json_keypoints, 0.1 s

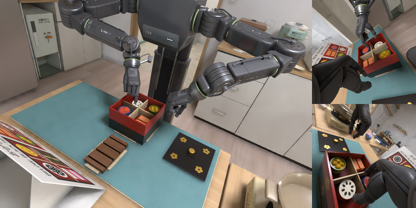R 400 69 856, 2 10 -99, 79 61 8, 35, tips 12 6 104, 13 72 106, 5 37 62, -8 34 55, -18 33 50. L 428 249 886, 0 0 -100, -35 94 0, 6, tips 12 -26 105, 13 -53 105, 5 -36 63, -9 -34 55, -18 -33 50. Base. Camera 927 381 1281, -75 -31 -59, -48 86 17
{"right": {"points": [397.1, 57.2, 975.9, 378.3, 52.0, 854.3, 421.9, 85.8, 858.7], "thumb": [12.4, 6.4, 104.1], "index": [12.6, 71.9, 105.8], "middle": [5.4, 36.8, 62.1], "ring": [-8.3, 33.8, 55.5], "little": [-17.9, 32.9, 49.9]}, "left": {"points": [427.9, 249.3, 1006.1, 423.2, 261.9, 886.2, 432.4, 237.1, 886.1], "thumb": [12.3, -25.7, 104.7], "index": [13.0, -53.2, 105.2], "middle": [5.4, -36.2, 62.6], "ring": [-8.7, -33.8, 55.4], "little": [-18.2, -32.6, 49.9]}, "base": [0.0, 0.0, 0.000]}

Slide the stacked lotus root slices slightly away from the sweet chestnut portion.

{"right": {"points": [382.7, 57.6, 975.2, 361.0, 54.4, 854.0, 405.4, 87.6, 857.9], "thumb": [12.4, 6.3, 104.1], "index": [12.6, 72.1, 105.8], "middle": [5.4, 36.8, 61.4], "little": [-17.7, 32.9, 50.0]}, "left": {"points": [428.1, 249.5, 1005.8, 423.4, 262.0, 885.8, 432.5, 237.3, 885.8], "thumb": [12.4, -25.0, 104.7], "index": [12.1, -52.8, 105.8], "middle": [5.4, -36.3, 62.7], "ring": [-8.8, -33.7, 55.3], "little": [-17.9, -32.6, 50.0]}}
